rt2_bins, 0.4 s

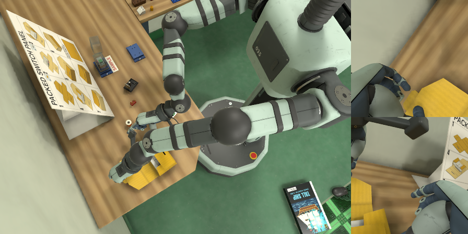R 557 47 60, 36 34 -87, 88 -43 20, 58, tips 17 -8 103, 13 89 104, 5 37 62, -9 34 55. L 653 158 42, -11 -2 -99, -98 -18 11, 19, tips 14 -16 91, 14 -57 91, 5 -37 63, -8 -34 55. Base. Camera 568 332 947, -16 -33 -93, -95 31 5

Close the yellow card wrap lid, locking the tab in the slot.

0 128 128 128 128 128 128 81 128 128 128 128 128 128 128 128 128 128 128 128 134 151 103 119 154 72 186 128 128 128 128 125 129 128 128 128 128 128 128 128 128 128
